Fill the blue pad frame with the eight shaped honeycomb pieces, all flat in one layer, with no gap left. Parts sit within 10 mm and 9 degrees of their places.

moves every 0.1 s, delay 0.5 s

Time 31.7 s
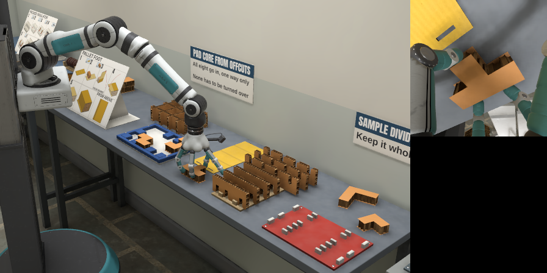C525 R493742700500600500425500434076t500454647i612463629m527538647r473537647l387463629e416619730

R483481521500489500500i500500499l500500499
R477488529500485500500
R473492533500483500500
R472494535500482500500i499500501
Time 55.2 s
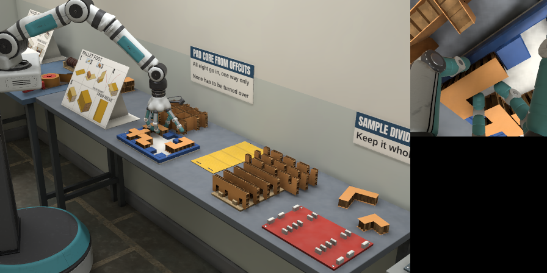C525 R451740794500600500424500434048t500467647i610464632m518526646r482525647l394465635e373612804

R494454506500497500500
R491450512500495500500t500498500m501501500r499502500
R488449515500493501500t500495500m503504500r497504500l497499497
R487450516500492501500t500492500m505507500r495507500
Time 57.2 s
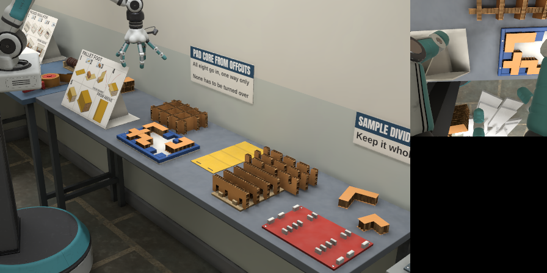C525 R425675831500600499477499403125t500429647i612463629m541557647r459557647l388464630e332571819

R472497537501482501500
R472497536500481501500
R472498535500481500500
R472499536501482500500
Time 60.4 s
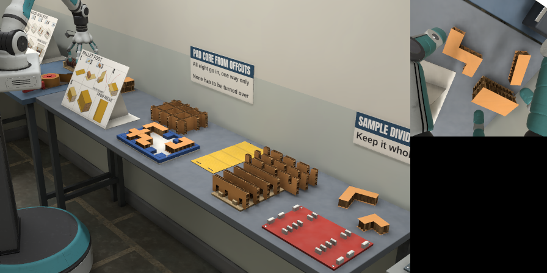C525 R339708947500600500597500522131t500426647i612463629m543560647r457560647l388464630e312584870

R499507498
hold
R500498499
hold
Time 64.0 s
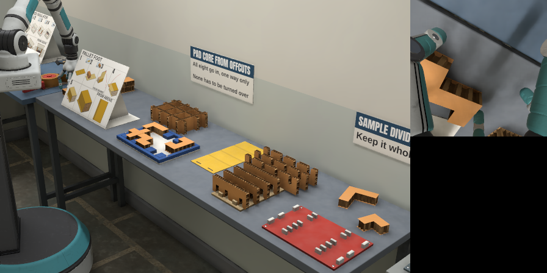C525 R324741941500600500597500525131t500426647i612463629m543560647r457560647l388464630e310596883

R500472498500499500500
R500460498500498500500
R501451498500495500500
R502448496500492500500t500504500m500499500l499499499
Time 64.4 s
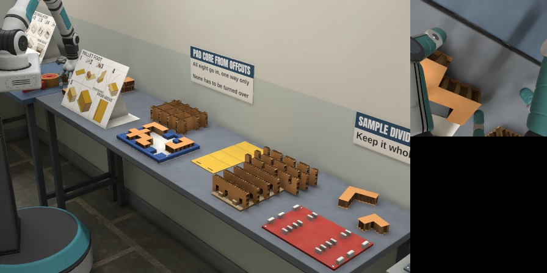C525 R325741942500600500597500525131t500426647i612463629m543560647r457560647l388464630e310596883

R503447495500490500500t500507500m498496500r502497500
R503446496500489500500t500510500m495494500r504494500
R503446496499488500500t500510500m494492500r506492500l499500499
R504447495499487500500m493491500r506491500
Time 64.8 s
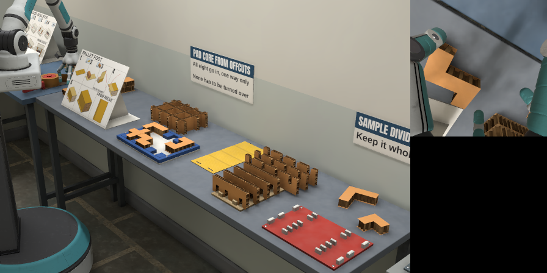C525 R325730942500600500596500527131t500426647i612463629m543560647r457560647l388464630e309589877

R505450494500485500500t500504500m493491500r506491500
R505455494500483500500t500503500m493491500r506491500
R505468493500482500500t500504500m493491500r507491500
R505481493500481500500t500506500m493490500r507491500
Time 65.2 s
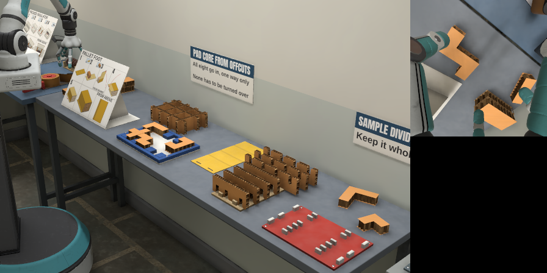C525 R326706940500600500591500540123t500433647i612463629m541557647r459557647l388463630e306578864

R505490493499481500500t500507500m493490500r507491500
R505496494499481500500t500509500m493490500r507490500
R505500494500481500500t500510500m493490500r507490500
R505504493500482500500t500511500m497495500r504495500
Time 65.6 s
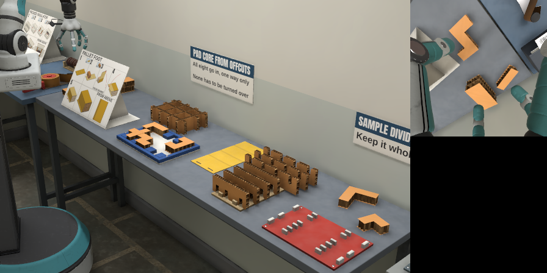C525 R328684938500600500580500560101t500440647i612463629m533546647r466547647l389464631e304571852

R505514493500482500500t500511500m497496500r503495500
R505527493500481500500t500508500m499499500r501498500
R505538493500481500500t500501499i499501501m498497499r503496499l499500499
R505545493501483500500t500501500i500500499m499499500r502498500l498499498
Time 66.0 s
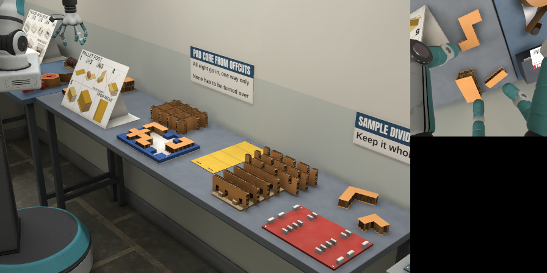C525 R330679936500600500558500581077t500448647i612463629m525535647r474536647l389464631e304569849

R504549495501487500500t500502500i501500499
R502551496500492499500t500503500i500500501m500499500r501499500l499500499
R501553497500496499500t500501500i501500499m500499500r500500499l499500499
R500552498
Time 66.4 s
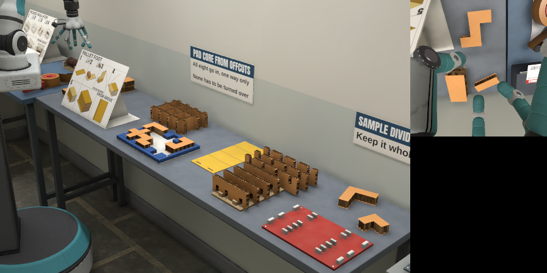C525 R333686933500600500533501595058t500461647i612463629m521529647r478530647l389464631e305570851

R500547499t500502500m500501500l498499497
R499541499i502499498m500501500
R499529499i502499498l497499497
R499517499t500501500l498499498
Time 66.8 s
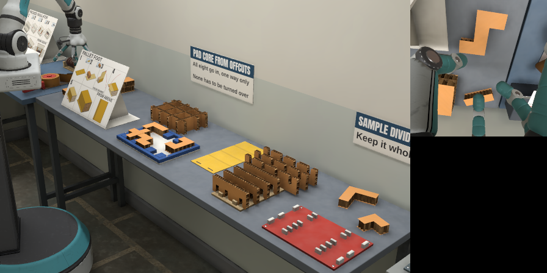C525 R335708931500600500513500599054t500463647i613463629m520528647r480528647l388463630e309576860

R499507499i504499496
Rl496499497
hold
Rl498500498
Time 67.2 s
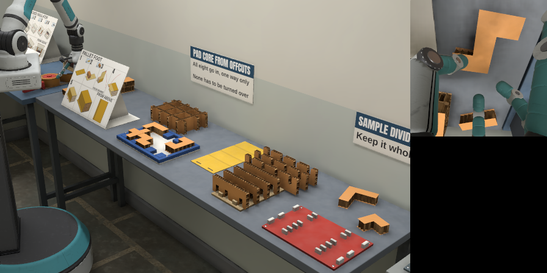C525 R335729931500600499512501599053t500464647i609465633m520528647r480528646l390464632e314586872

R500499498i503499497l499500499
R500502498
R500505499
R499511499i504499496
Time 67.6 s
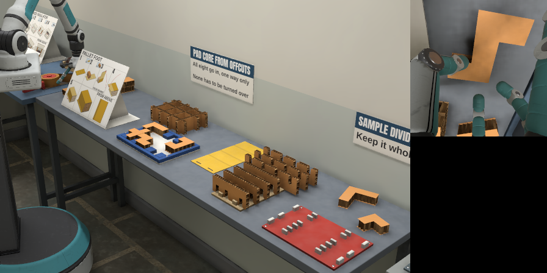C525 R335734931500600500512500599053t500465647i610464632m520528647r480528646l389464631e315589875

R499514499
R500512499
R500508499t500502500i502499498m499498500
R500503499t500505500m497495500r502497501
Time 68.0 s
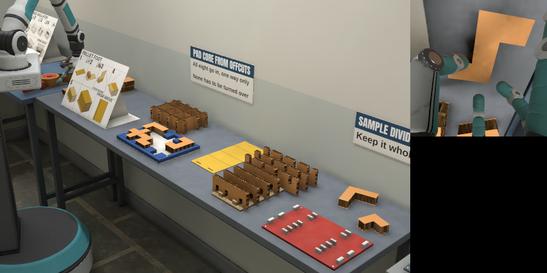C525 R335735931500600500512500599053t500465647i610464632m520528647r480528646l387464629e315589875

R499501498
R499500498t500505500m497496500r502497500
Rt500505500m497496500r503495500
Rt500505500m497496500r503495500
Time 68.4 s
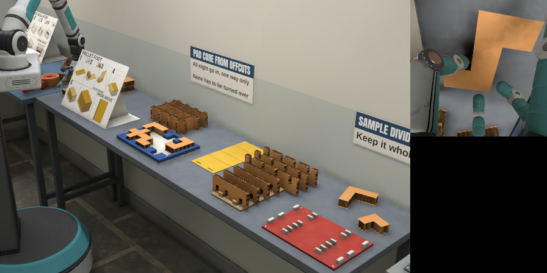C525 R335740931500600500512500599053t500465647i611464631m520528647r480528646l387464629e316593878

Rt500505500m497495500r503496500
Rt500502499m499498499r501499499l501500501
Ri500500499l502501502
R499499499l503501503
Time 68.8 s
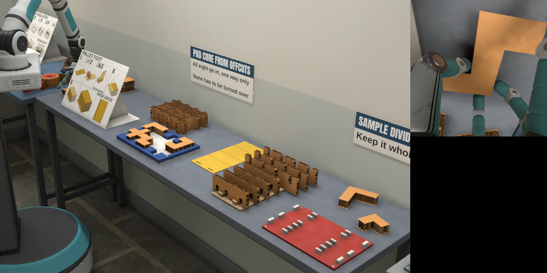C525 R335742931500600500512500599044t500470647i611464631m518524647r482525647l387464629e316593878

R500493499i499500500l503501503
R500484499
R500471499
R500460498l500500499
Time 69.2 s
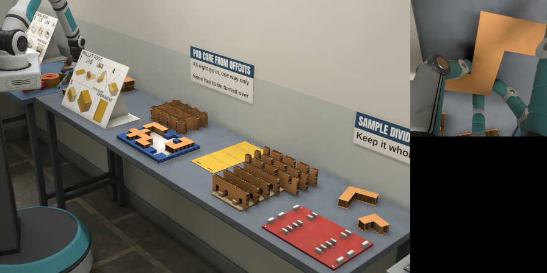C525 R335742931500600500512500599040t500473647i611464631m516522648r483523647l387464629e316593878

R502451498500501500500
R504447497500502500500
R505446497500502500500m498499499l501500501
R505446497500502500500
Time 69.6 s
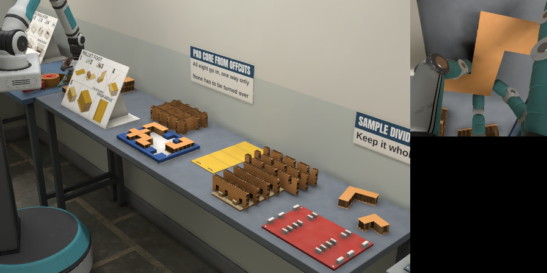C525 R335737931500600500512500599040t500473647i606465635m517522647r483523647l390465632e315591877

R505446497500502500500
R505446497499502500500
R505446497499502500500
R505447496500502500500
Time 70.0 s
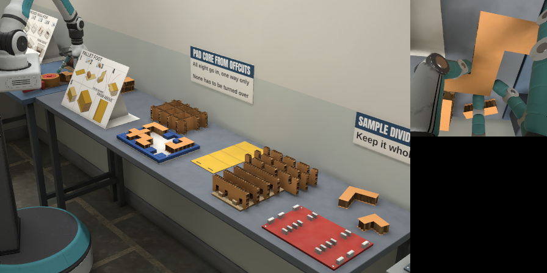C525 R336716931500600500514499599040t500473647i606466635m517522647r483523647l391465632e312580866

R507452495500503500500
R511460494500504500500
R522474490500508501500
R533486485500513501500
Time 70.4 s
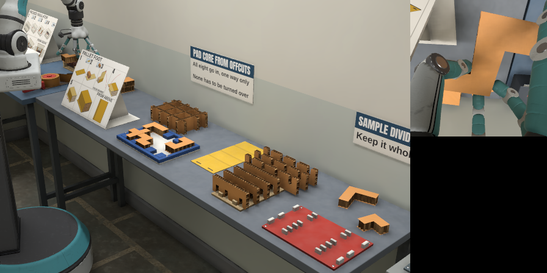C525 R338692930500600500517500599040t500473647i606466635m516523647r483524647l392465633e308572853

R541493480499516500500
R545495477499518499500
R545496474500519500500
R544496473500519500500
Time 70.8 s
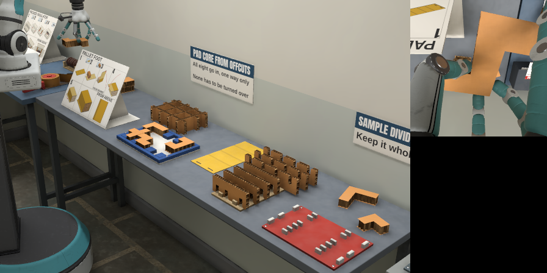C525 R343672928500600501522499597040t500473647i606466635m516523647r483524647l392465633e305567843

R543497473500519499500
R541499473500519499500
R540502471500519499500
R539504470500519499500
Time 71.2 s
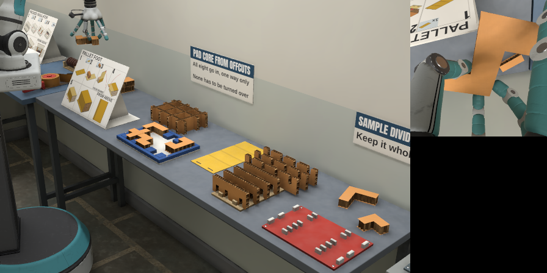C525 R361670919500600500546500589040t500473647i606466635m516523647r483524647l392465633e309567840

R537504470500519500500m500498499
R536503469500518500500
R535503468499518499500
R533504467499519499500
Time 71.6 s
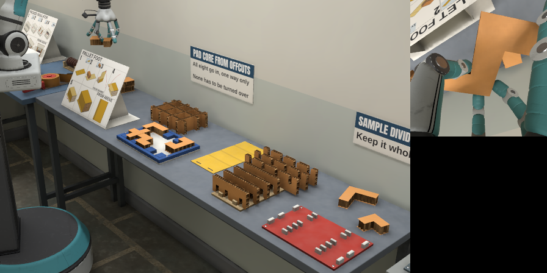C525 R381669907500600500570500571040t500473647i606466635m516523647r483524647l392465633e315568838

R531504466500519500500
R531503466500519500500
R530504465500519499500
R528504464500519499500
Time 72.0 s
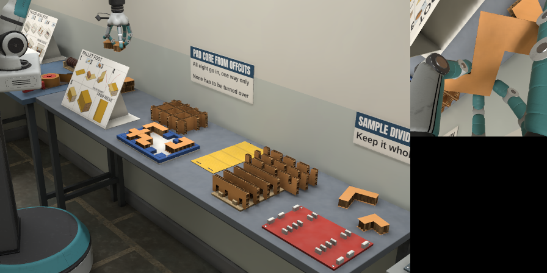C525 R398671894499600500588500548040t500473647i606466635m517522647r483524647l392465633e322569837

R526504462500519500500
R526504462500518500500
R525507462499518499500
R523512461499519499500m498499500
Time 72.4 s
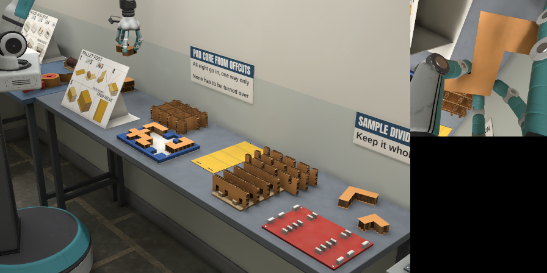C525 R412673880499600500598501520040t500473647i606466635m517522647r483524647l392465633e329572835

R521516460500519500500
R521519459500519500500
R520521458500519499500
R518521457500519499500
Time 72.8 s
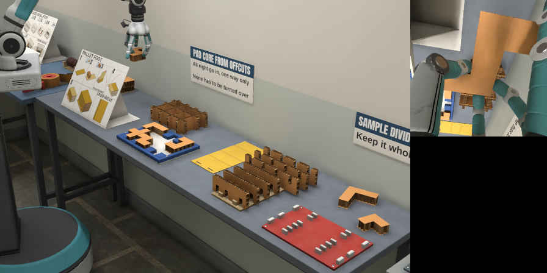C525 R425676864499600501600501492040t500473647i606466635m517522647r483524647l392465633e336574831

R517520456500518499500
R515521455499518500500
R514522455499519500500
R514521455500519499500
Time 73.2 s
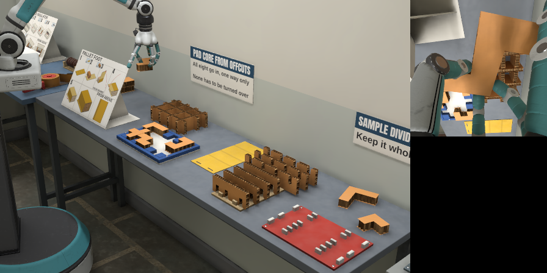C525 R435684846499600500593501463040t500473647i606466635m516523647r483524647l392465633e344578826

R512521454500519499500
R510522453500519500500
R509523452500518500500
R508522452499518499500
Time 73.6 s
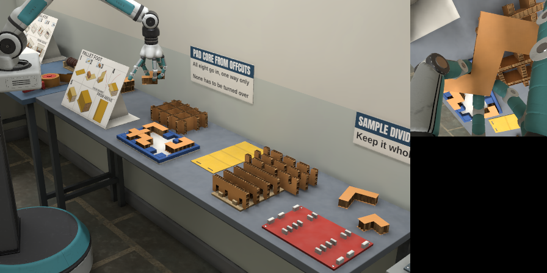C525 R443694827499600500578501438040t500473647i606466635m516523647r483524647l392465633e351584820

R506521452499518499500
R505522452500518500500
R504522452500518500500
R503522452499518500500
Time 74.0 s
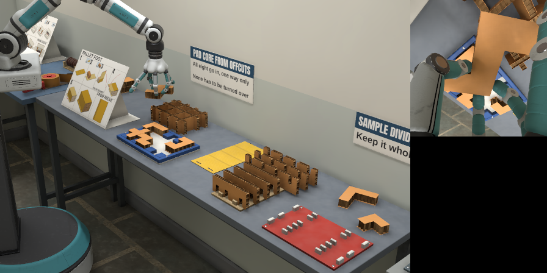C525 R448704807499600501557501418040t500473647i606466635m516523647r483524647l392465633e359590812

R501522452499517499500
R500522453500517499500
R499521457500515500500
R499519463499513500500
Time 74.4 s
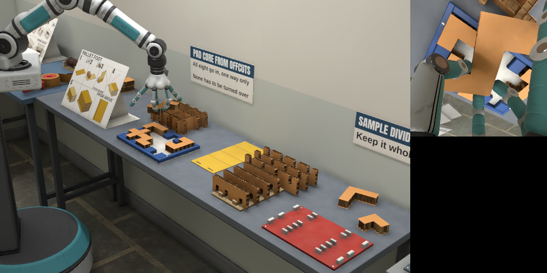C525 R452714785499600501532501405040t500473647i606466635m516523647r483524647l392465633e364599802

R499515475499509499500
R499511487499504499500
R498505496
R499500500
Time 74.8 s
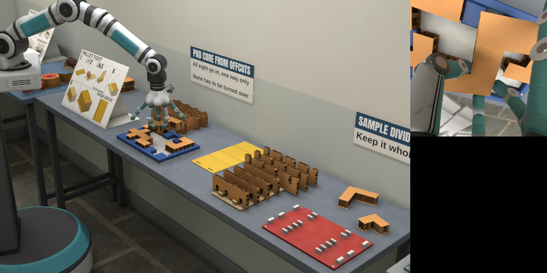C525 R453724764500600501505501400040t500473647i606466635m516523647r483524647l392465633e368609791

R499499501500500500500
hold
hold
R498500501500500499500
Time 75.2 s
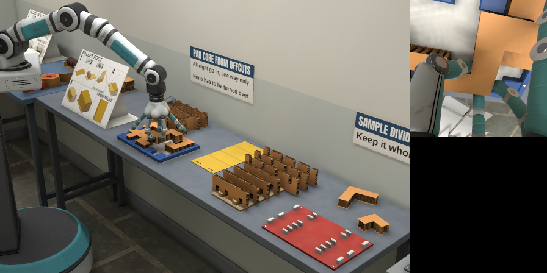C525 R453731754500600500494500400040t500473647i606466635m516523647r483524647l392465633e370617785

R497502502
R498504502500500499500
R499505501
R499506500
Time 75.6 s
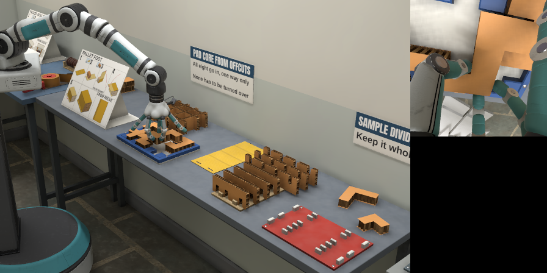C525 R453731754500600500494500400040t500473647i606466635m516523647r483524647l392465633e370617785

R498506500
R498506500
R499506501i504499497m499498499
R499507501t500501500i501500499m500499500r501500500
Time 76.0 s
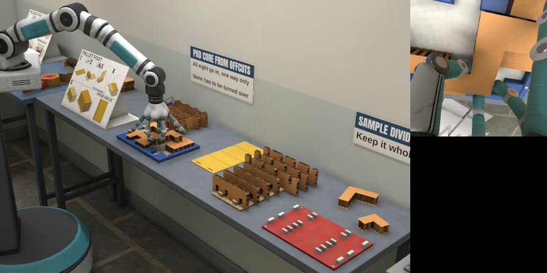C525 R452733755501600500494500400040t500473647i606466635m516523647r483524647l392465633e370617785

R499507501t500499500i500500501m500501500r500501500
R499506500m500501500r499501500
R499504500t500499500m501501500r499501500
Rt500498500i500500501m501501500r499501500
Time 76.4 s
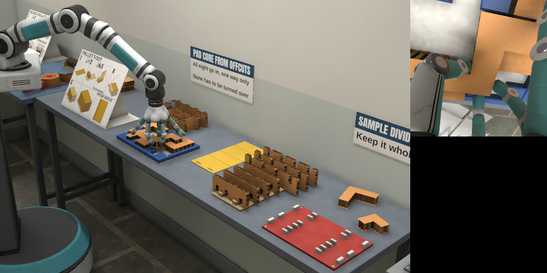C525 R452736754501600500494500400040t500473647i606466635m516523647r483524647l392465633e371619785

Rt500497500i499500501m502503500r498503500
Rt500495500i502499498m503505500r497504500l498499499
R499499501i505498496m502504500r498502500l497499497
Ri507498494l497499497
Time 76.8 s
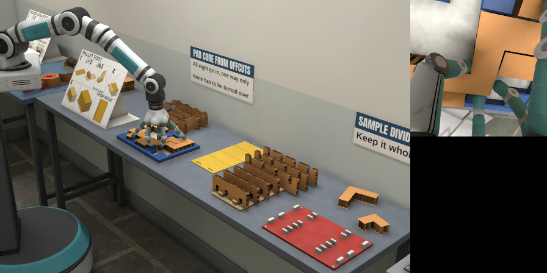C525 R452740755501600500494500400042t500472647i605466636m517523647r482524647l392465633e371621785

Ri507498494l497499497
Ri504499497l498499498
Ri503499497
Rm500499500l496499496
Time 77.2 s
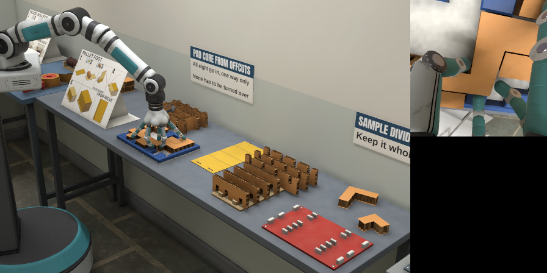C525 R452740755501600500494500400050t500468647i604466637m519527647r480527647l390464632e372621785

R498498501i502499498l496499496
hold
R499499501l498499498
hold
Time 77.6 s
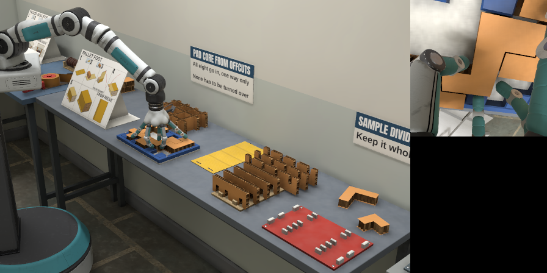C525 R452740755501600500494500400052t500466647i610464632m520528647r480528647l391464633e372621785

R499499501
R499495501l496499496
R499490501
R498482506500499500500
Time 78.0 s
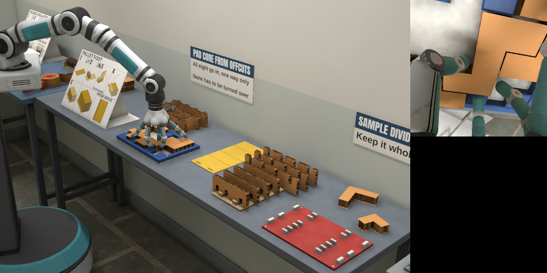C525 R452740755501600500494500400052t500466647i613463629m520527647r480528647l391465633e371621785

R497475514500496500500l498499498
R497472525500491500500
R495473537500487500500
R494474545500484500500t500501499m499498499r501499499l496499496
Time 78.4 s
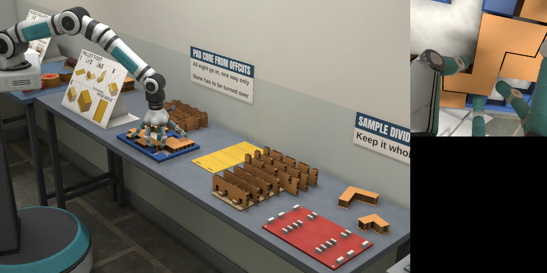C525 R452739755501600500494500400052t500466647i613463629m520527647r480528647l391464633e371621785

R494474547500484500500t500502499i499501501m498497499l496499497
R494474546500484500500t500502500i500500499r501499500l496499496
R493474545500483501500t500501500i500501500
R492475545500483501500i499500501l499500499
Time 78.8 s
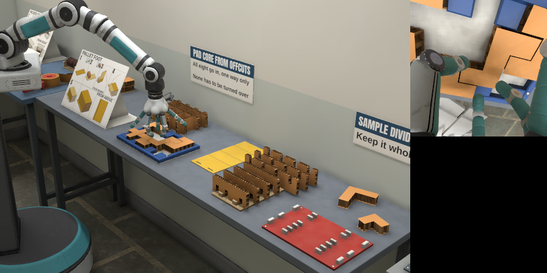C525 R451729763501600500504500400052t500466647i613463629m520527647r480528647l392464633e369612788

R492475546500484500500t500501500i501500499l498500499
R491474545501484500500i500499500r501499500l499500500
R490474545501483500500i499500501l502500502
R490475544500483500500i501500499l501500500
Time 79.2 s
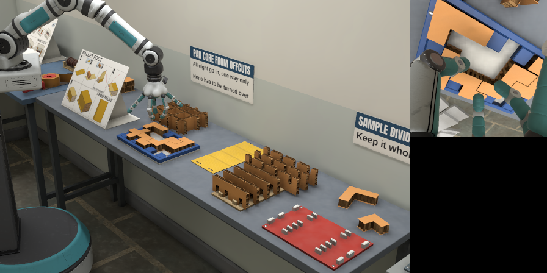C525 R449717784501600500529499404048t500468646i612464630m518525646r480527646l389464631e365600799

R489475544500484501500r501499500
R488475544500484501500i501500499l499500499
R488475544500483500500l496499496
R488475544501483500500l496499496
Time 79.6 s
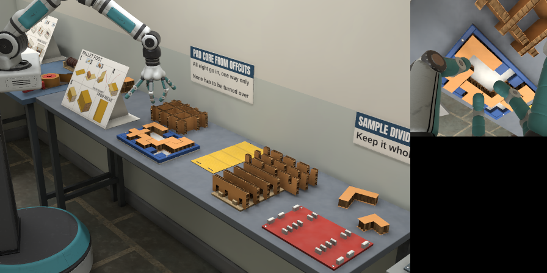C525 R445706804501600500552499415046t500469646i612463629m518525646r481526647l387464629e359591809

R487475543501483501500
R486475543500483501500l498499498
R485475543500483500500
R485475543501483500500
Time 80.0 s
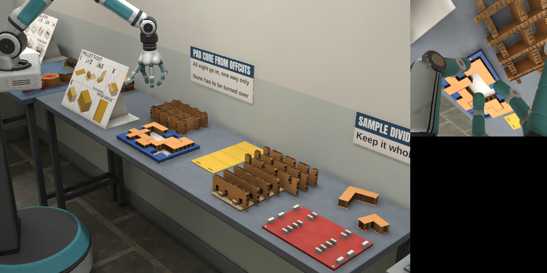C525 R441696824501600500572499431045t500469646i613464629m518525646r482525647l391464632e352584817

R484475543501483500500l496499496
R484480543500483500500
R482488544500482500500
R481496544500482500500
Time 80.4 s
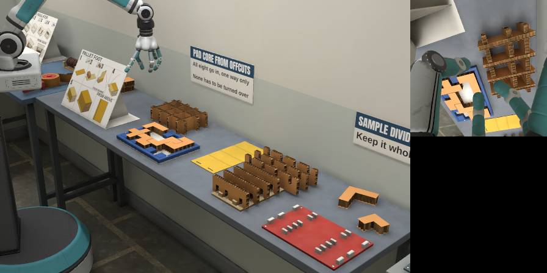C525 R435685844501600500588499453045t500469646i613463629m518525646r482525647l390464632e345579824

R480500544500482501500
R480505543501482501500
R480512542501482500500
R479517541500482500500
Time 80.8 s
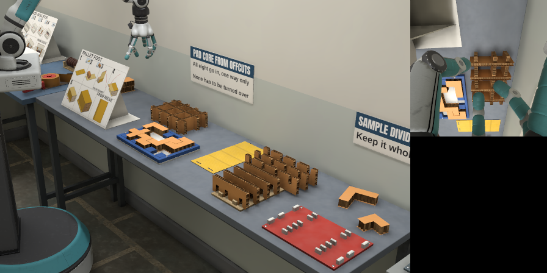C525 R428676863501600500597499478045t500469646i613463629m518525646r482525647l389464631e338575830

R478520541500483500500
R478521541501483500500
R478521540501483500500
R477522539501483500500
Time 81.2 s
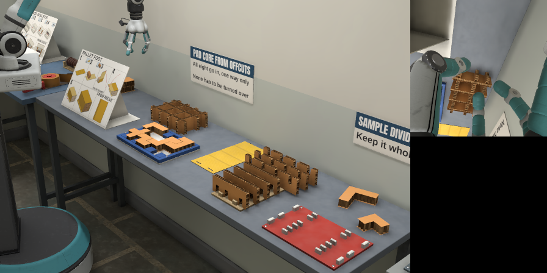C525 R419677883501600500600499506045t500469646i613463629m518525646r482525647l389464631e336576837

R476522539501483500500
R476521539500483500500
R475521538500482500500
R474522538501482500500
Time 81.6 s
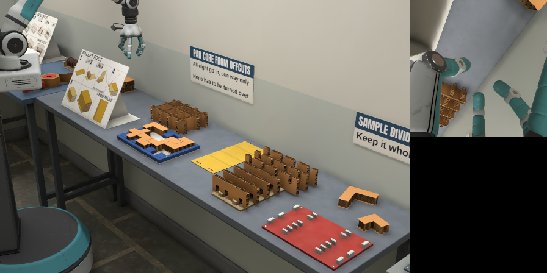C525 R410686902501600500595499532045t500469646i613463629m518525646r482525647l389464631e336579845

R474522538501483500500
R474522537500484500500
R473521537501484500500
R472521537501483500500
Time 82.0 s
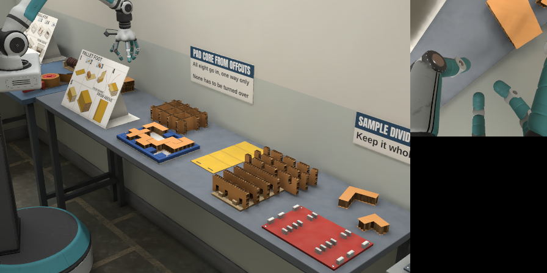C525 R399697920501600499583500556045t500469646i613463629m518525646r482525647l389464631e336584855

R472521536500483500500
R471521535500483500500
R471521535501483500500
R471521535501484500500
